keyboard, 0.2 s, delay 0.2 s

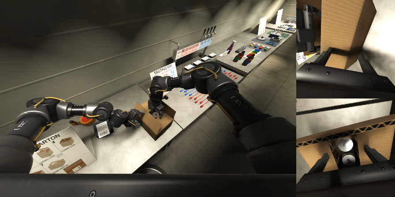R 54 655 408, 0 100 0, 68 0 -74, 110. L -59 624 345, 48 76 44, -56 65 -52, 83. Base. Head 0 50. Camera 786, 0 77 64, 100 0 0

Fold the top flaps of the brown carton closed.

L> d6 f13 w6
